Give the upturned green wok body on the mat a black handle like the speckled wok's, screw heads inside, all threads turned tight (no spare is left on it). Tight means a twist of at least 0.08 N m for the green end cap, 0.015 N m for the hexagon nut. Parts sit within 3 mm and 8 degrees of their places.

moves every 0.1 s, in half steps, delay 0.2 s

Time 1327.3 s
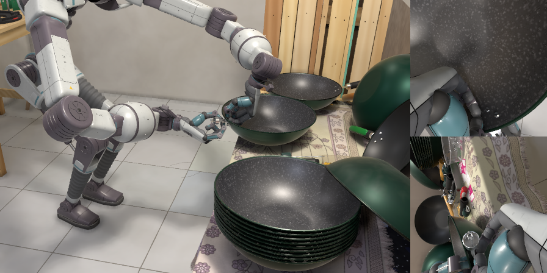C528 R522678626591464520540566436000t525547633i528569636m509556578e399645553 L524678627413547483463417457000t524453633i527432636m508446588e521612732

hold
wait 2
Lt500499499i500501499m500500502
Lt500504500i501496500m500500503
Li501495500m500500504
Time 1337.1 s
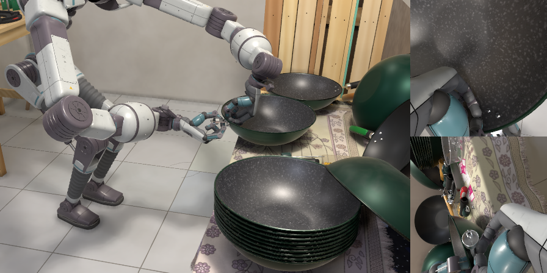C528 R522678626591464520540566436000t524547633i527569635m509556578e399645553 L524677627413547483463417458000t522453634i529434635m508445595e521611732

hold
Li501504498
Lt496498499i504499500
Lt494500499i505497500
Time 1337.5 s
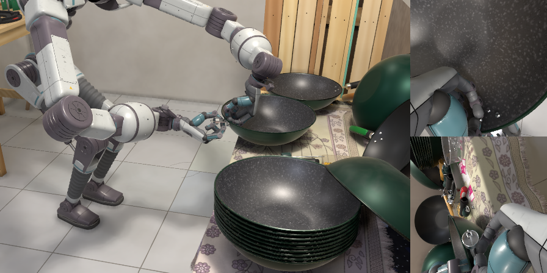C528 R522679626591464520540566436000t524547633i527569635m509556578e399645553 L524677627413547483463417458000t519451634i532436636m508445595e521611732

Lt495501499
Lt500505499i500493501
Lt506507500i494493501
Lt510506500i491494500
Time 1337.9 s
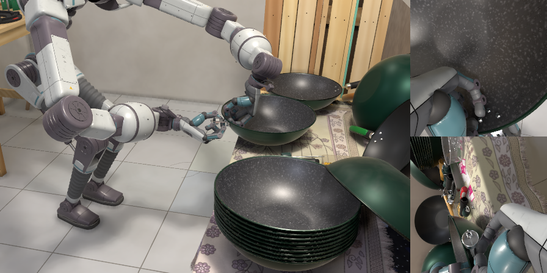C528 R522679626591464520540566436000t524547633i527569635m509556578e399645553 L524678628413547483463417457000t513451633i537434635m508445595e521612732

Lt509503500i492498500
Lt506498499i496502499
Lt503494499i499506499
Lt502492498i501508498
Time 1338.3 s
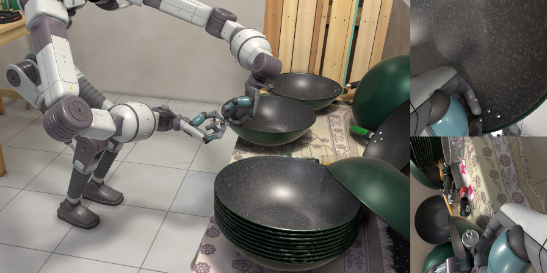C528 R522678626591464520540566436000t524547633i527569635m509556578e399645553 L524678627413547483463417457001t523457633i528428636m508445595e521612732

Lt500494499
Lt499494498
Li501505498
Lt498494498i502505498
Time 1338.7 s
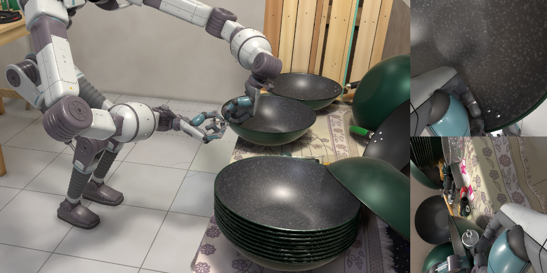C528 R522678626591464520540566436000t524547633i527569635m509556578e399645553 L524678627413547483463417457000t525454633i527432635m508445595e521612732

Lt498493498i503505498
Lt497493498i503506498
Lt497492498
L500502500i501507497
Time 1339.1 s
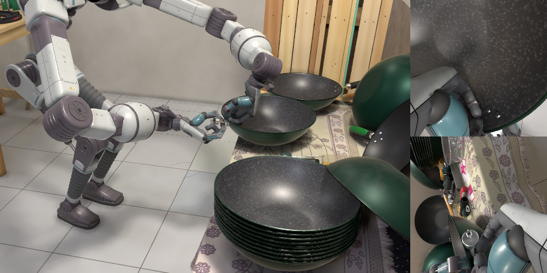C528 R522678626591464520540566436000t524547633i527569635m509556578e399645553 L524678627413547483463417457000t522453634i530432636m508445595e521612732

Li501507497
Lt498499499i503498501
Lt496501499i505495502
Lt495502499i504494502
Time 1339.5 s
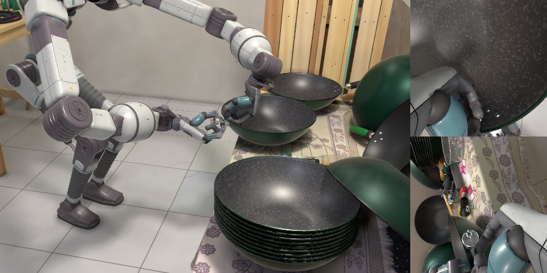C528 R522678626591464520540566436000t524547633i527569635m509556578e399645553 L524677627413547483463417458000t518451634i532438634m508445595e521611732

Lt498503500i501494501
Lt504505500i496495500
Lt509505500i493495500
Lt509504500i492497500
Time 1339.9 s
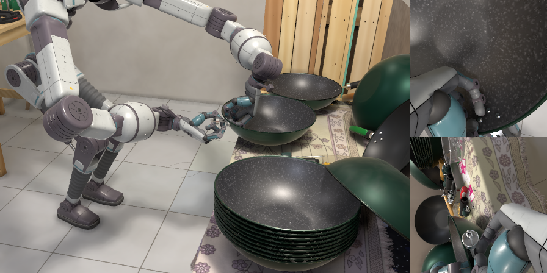C528 R522678626591464520540566436000t525547633i527569635m509556578e399645553 L524678628413547483463417457000t515453633i535431636m508445595e521612732

Lt506500499i495500499
Lt503496499i498504499
Lt502492498i501507498
Lt500493499i501508499
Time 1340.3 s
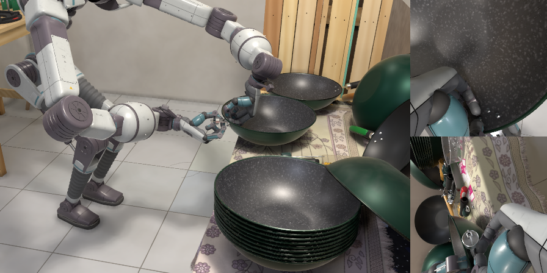C528 R522678626591464520540566436000t525547633i527569635m509556578e399645553 L524678627413547483463417457000t524457633i527428635m508445595e521612732

hold
hold
hold
Lt499496498
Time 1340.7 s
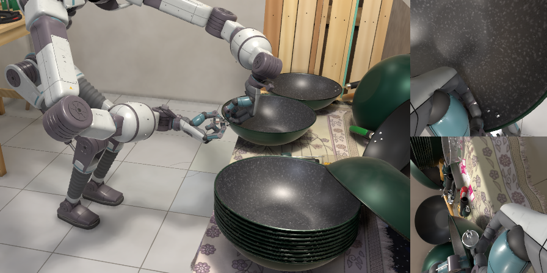C528 R522678626591464520540566436000t525547633i527569635m509556578e399645553 L524677627413547483463417458000t524453633i528435635m508445595e521611732

Li501501499
hold
Lt499496499
Li501502499
Lt498502501i500498501
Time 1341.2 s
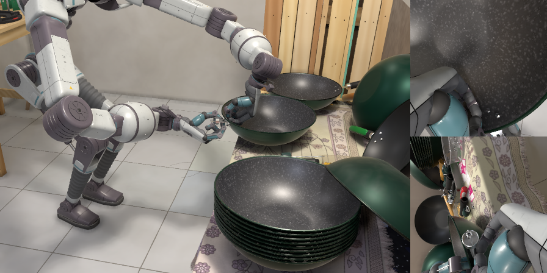C528 R522678626591464520540566436000t525547633i527569635m509556578e399645553 L524678627413547483463417457000t523451632i529435634m508445595e521612732

Lt498505501i502495501
Lt497507501i502493501
Lt498506501
Lt500504500i499497500
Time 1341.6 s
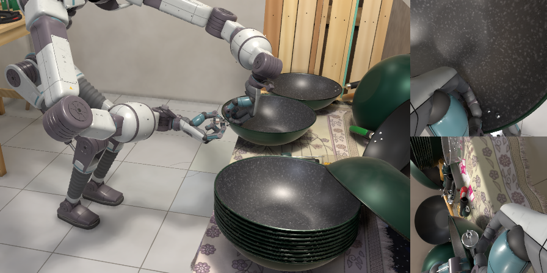C528 R522679626591464520540566436000t525547633i527569636m509556578e399645553 L524678627413547483463417457000t521455633i531429635m508445595e521612732

Lt503502500i497499500
Lt504501500i496499500
Lt503500500i497501500
Lt502496499i499503499
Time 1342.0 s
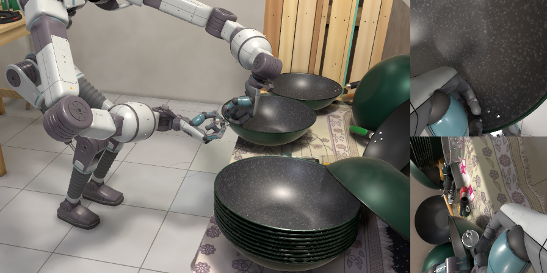C528 R522678626591464520540566436000t525547633i527569636m509556578e399645553 L524678627413547483463417457002t523458633i528427635m508445595e521612732

Lt502493499i501507499
Lt501492499i501508499
Lt500494499i501506499
hold
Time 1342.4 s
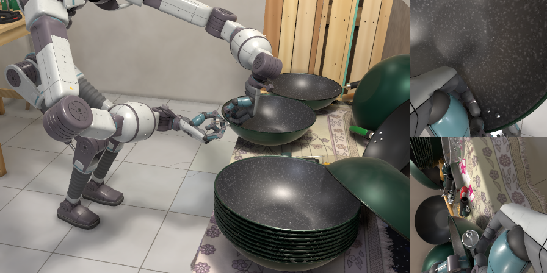C528 R522678626591464520540566436000t525547633i527569635m509556578e399645553 L524678627413547483463417458000t525453632i528434635m508445595e521612732

hold
hold
hold
hold
Lt499498499
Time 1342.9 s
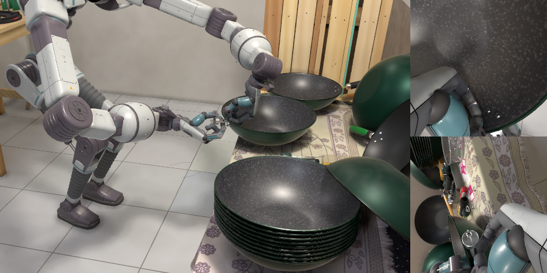C528 R522678626591464520540566436000t525547633i527569636m509556578e399645553 L524678627413547483463417457000t524451632i528434635m508445595e521612732

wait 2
Lt501500500i500500499
Lt500504500i500496500
Lt500507501i500493501
Lt499507501
hold
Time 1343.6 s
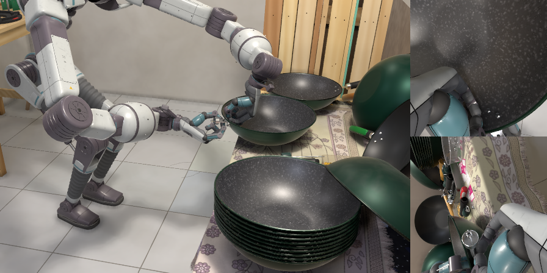C528 R522678626591464520540566436000t525547633i527569636m509556578e399645553 L524678627413547483463417457000t524455632i528429635m508445595e521612732

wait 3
Li499499500m500500499
Lm500501498
Li499499500
hold
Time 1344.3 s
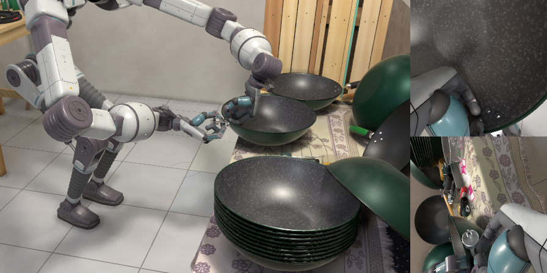C528 R522678626591464520540566436000t525547633i527569636m509556578e399645553 L524678627413547483463417457002t523458633i527426636m508445594e521612732

R502498500 L500500498
L501500496
hold
hold
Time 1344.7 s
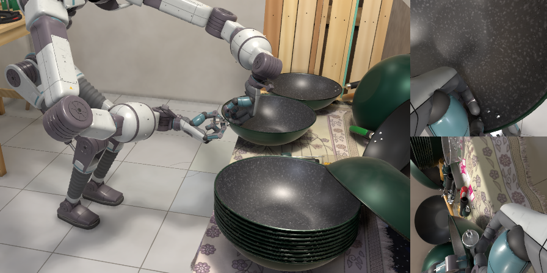C528 R522678626591464520540566436000t525547633i527569636m509556578e399645553 L524678627413547483463417457002t523458633i527426636m508446593e521612732

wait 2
Lt501499501i500501500
Lt501495501i501505500
hold
Lt500495500i500505500
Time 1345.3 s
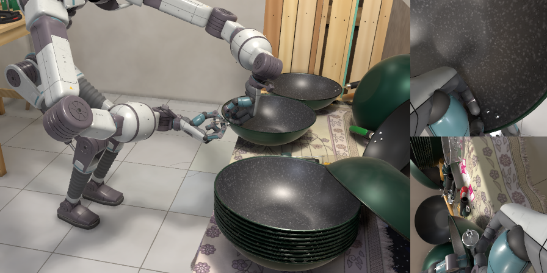C528 R522678626591464520540566436000t525547633i527569636m509556578e399645553 L524678627413547483463417457000t524457633i527427636m508446593e521612732

Lt500496500i500505500
Lt500500499
Lt500499498i500502498m500500499
Lt500497497i501503497m500501496
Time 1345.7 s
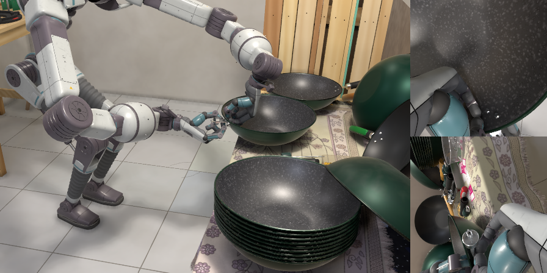C528 R522678626591464520540566436000t525547633i527569636m509556578e399645553 L524678627413547483463417457000t524454634i527432637m508446593e521612732

hold
Lt500496498i501504498m500500496
Lt500496499m500500496
Lm500500496
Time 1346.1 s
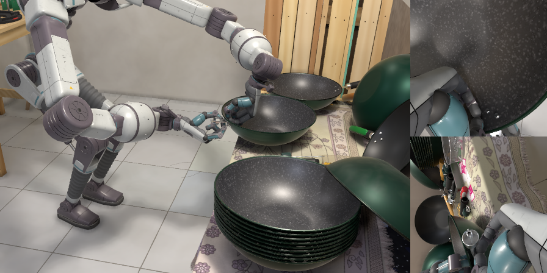C528 R522678625591464520540566436000t525547633i527569635m509556578e399645553 L524678627413547483463417457000t524454633i528432636m509446588e521612732

hold
Lm500500496
hold
hold
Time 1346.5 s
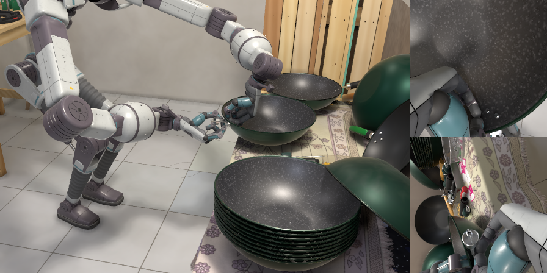C528 R522678625591464520540566436000t525547633i527569636m509556578e399645553 L524678627413547483463417457000t524453633i528432636m509446585e521612732

Rt500505498 Lm500499498
hold
hold
hold
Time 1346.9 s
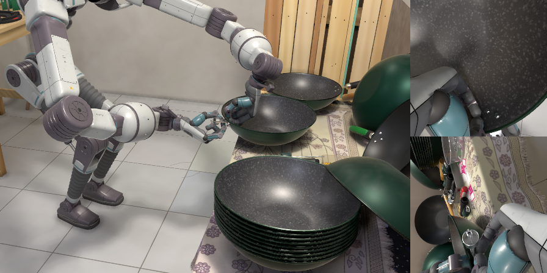C528 R522678625591464520540566436000t524547633i527569636m509556578e399645553 L524678627413547483463417457000t524453633i528432636m509445581e521612732

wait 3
Rt500503498i501496498
Rt499502499i500498499m500499502
Rm500499504 L498498500
Rt500502499i500497499m500499504
Rm500500503
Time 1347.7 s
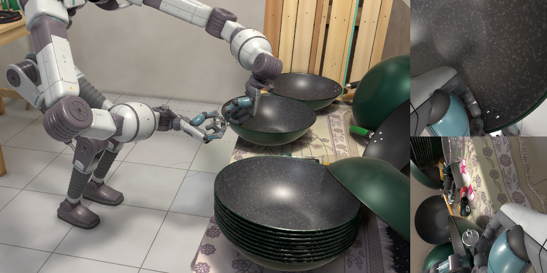C528 R522678625591464520540566436000t524547633i527569636m509555580e399645553 L524678627413547483463417457000t524453633i528431636m509445581e521612732

Rm500500502
Rm500500502
Lt501496498
Lt500501499i501499499m500500502
Lt499505500i500495500m500500503
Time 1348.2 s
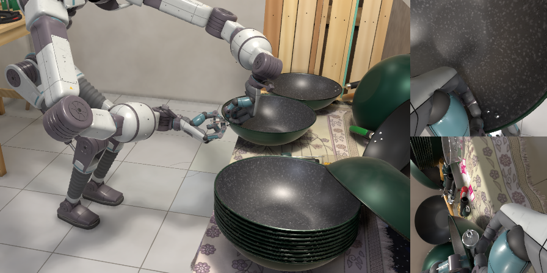C528 R522678625591464520540566436000t524547633i527569636m509555584e399645553 L524678627413547483463417457000t524453633i528431636m509445581e521612732

Lt499505500m500500504
Lt500504501m500500504
hold
Lm500500502
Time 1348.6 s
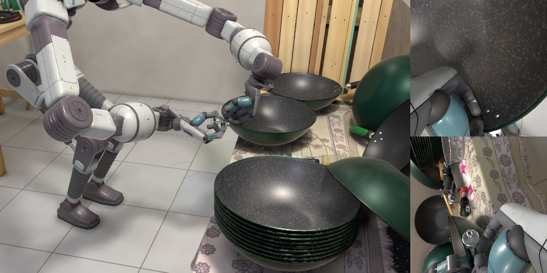C528 R522678625591464520540566436000t524547633i527569636m509555584e399645553 L524678627413547483463417457001t524457633i528427636m509445585e521612732

Lt501499500i499501500m500500502
Lt501496499i499504499
Lt501492498i500507498
Lt501492498i501508498m500500501
Lt500494499i501506499
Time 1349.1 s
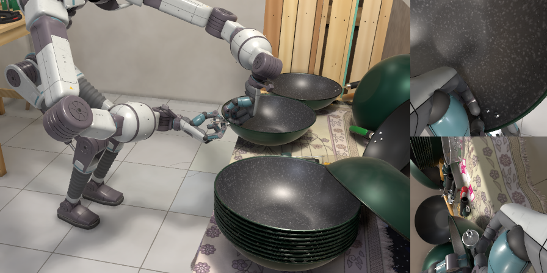C528 R522678625591464520540566436000t524547633i527569636m509555584e399645553 L524678627413547483463417457000t525456633i527429636m509445588e521612732

Lt499495499m500500501
Lt498495498i502505498
Lt497495498i503506498
Lt496494498i503506498m500500501
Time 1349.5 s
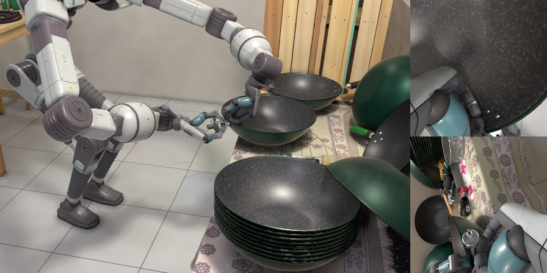C528 R522678626591464520540566436000t524547634i527569636m509555584e399645553 L524678627413547483463417457000t525452634i527431636m509445589e521612732

Lt497494498i503507498
Lt498493498
Li502507497
Lt499493498i500507497
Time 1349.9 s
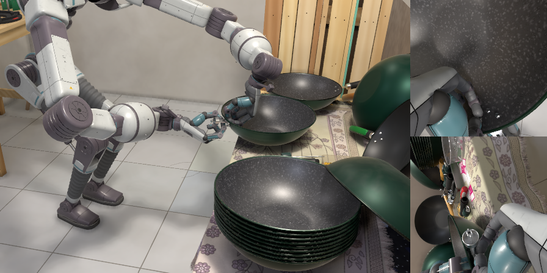C528 R522678625591464520540566436000t524546634i527568636m509555584e399645553 L524678627413547483463417457000t520451634i532432637m509445590e521612732

Lt496499500i502502499
Lt495502500i504499499
Lt496504500
Lt500506500i500495500
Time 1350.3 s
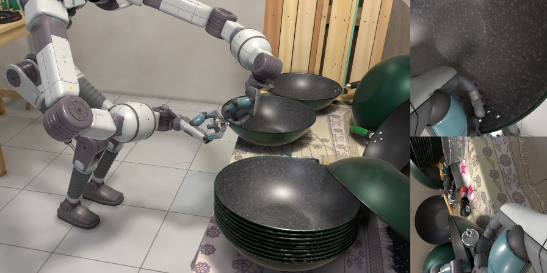C528 R522678626591464520540566436000t524546634i527568636m509555584e399645553 L524678627413547483463417457000t517448634i535435637m509445590e521612732

Lt506507500i494494500
Lt510506500i491494500
Lt509503499i492497499
Lt506499499i495502499
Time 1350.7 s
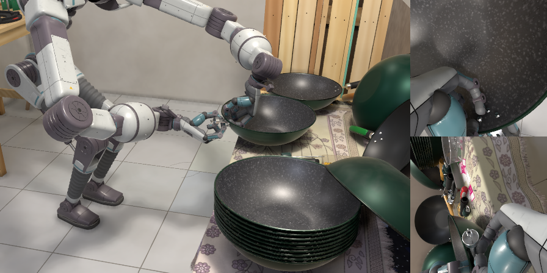C528 R522678625591464520540566436000t524546634i527568636m509555584e399645553 L524678627413547483463417457000t518455634i534429636m509445590e521612732

Lt503494499i498506499
Lt501492499i500508499
Lt500493499
Lt499495498i501505498
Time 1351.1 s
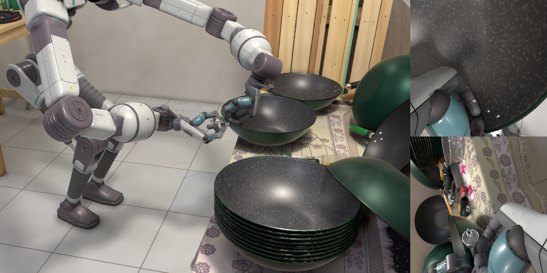C528 R522678625591464520540566436000t524546634i527568636m509555584e399645553 L524678627413547483463417457000t525454633i527431636m509445590e521612732

Li502505498
Lt498494498
Lt497493498i503506498
Lt497493498i503506498
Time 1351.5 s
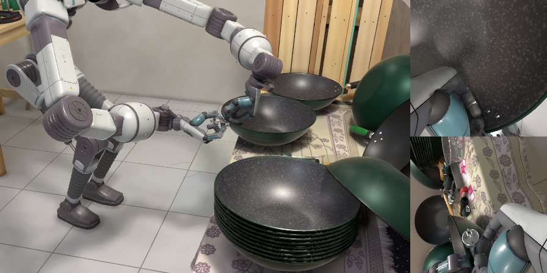C528 R522678625591464520540566436000t524546634i527568636m509555584e399645553 L524678627413547483463417457000t525454634i528431637m509445590e521612732

Lt498493498i503506498
Lt498493498i502507498
Lt499493498
Lt500495498i500505498
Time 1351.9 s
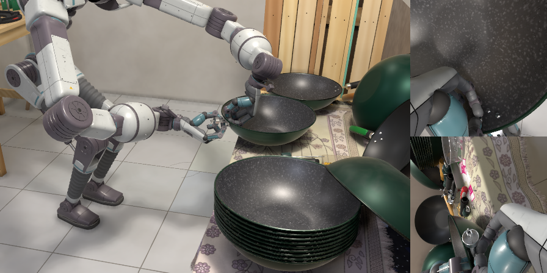C528 R522678625591464520540566436000t524546634i527569636m509555584e399645553 L524678627413547483463417457000t520451634i533433637m509445590e521612732

Lt498499499i502501499
Lt495502499i504498500
Lt495503499i504497500
Lt498505500i500495501
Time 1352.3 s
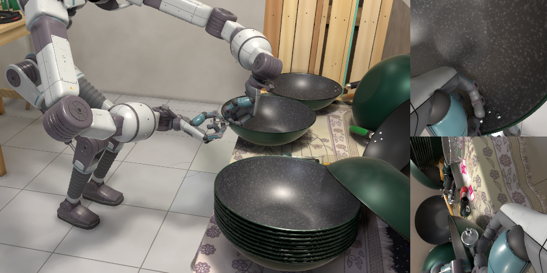C528 R522678625591464520540566436000t524546634i527568636m509555584e399645553 L524678627413547483463417457000t517448634i535436636m509445590e521612732

Lt504506500i496494500
Lt508506500i492494500
Lt509505500i493496500
Lt500499500i499500500m500500501
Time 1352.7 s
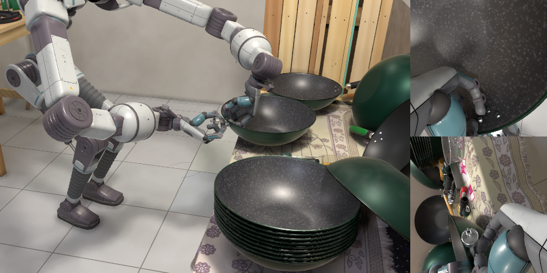C528 R522678626591464520540566436000t524546634i527568636m509555584e399645553 L524678627413547483463417457000t516454634i535430636m509445590e521612732

Lt503501500i497499500m500500503
Li498498499
hold
Rt501503498 Li498499499
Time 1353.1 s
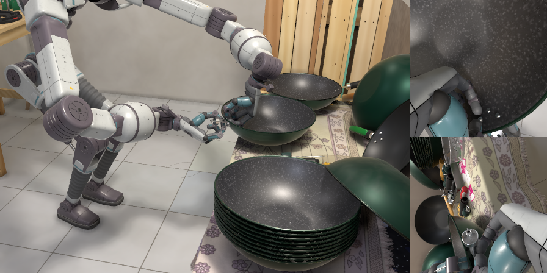C528 R522678626591464520540566436000t524546634i527568636m509555584e399645553 L524678627413547483463417457000t522456634i530427636m509446592e521612732

R500500500m500500499 L498502498
Rt501504498m500500498 L497502496t500501500i499500500
Ri501496498m500500497
Rm500500497
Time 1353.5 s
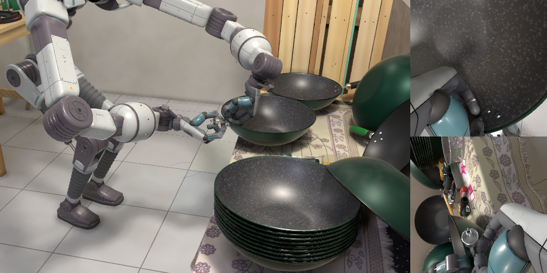C528 R522678625591464520540566436000t524546633i527568636m509555584e399645553 L524678627413547483463417457002t524458634i527426635m509445593e521612731

Rt501502499i500498499
Rt501503498m500500501
Rt501502499
Rm500500503
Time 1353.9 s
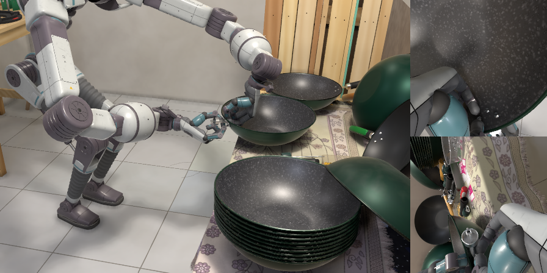C528 R522678625591464520540566436000t524546633i527569636m509555581e399645553 L524678626413547483463417457002t524458633i527426635m509445593e521612731

Lt500497500i500503500
Lt500495500i500505500
Lt500495500
Lt500496500i500505500
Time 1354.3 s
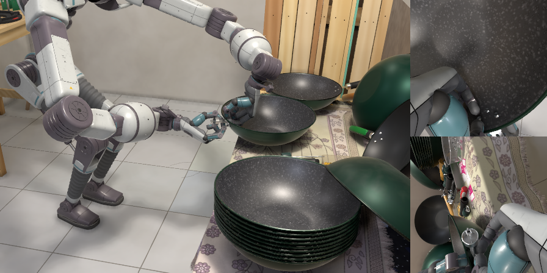C528 R522678625591464520540566436000t524546633i527569636m509555584e399645553 L524678626413547483463417457000t524457633i527427635m509445593e521612731

Lt500501500i500505500
Lt500501500i500501500
Lt501498498i501501498m500500499
Lt501496498i501502498m500501496
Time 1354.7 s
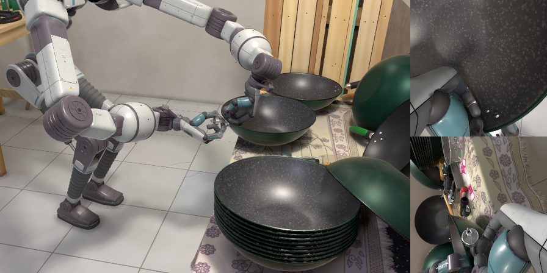C528 R522678626591464520540566436000t524547633i527568636m509555584e399645553 L524678627413547483463417457000t524454634i527432636m509445593e521612731

hold
Li500504499m500500496
Lm500500496
Li500504498m500500496
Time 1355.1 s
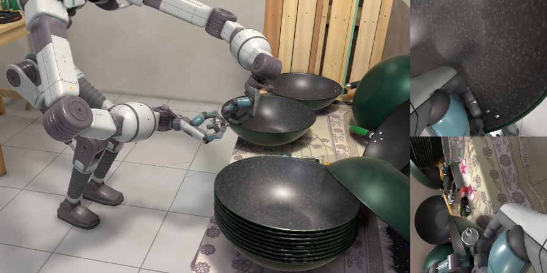C528 R522678625591464520540566436000t524547633i527568636m509555584e399645553 L524678627413547483463417457000t524454633i528431635m509446589e521612731

Lt501496498m500500496
hold
Lm500500496
hold
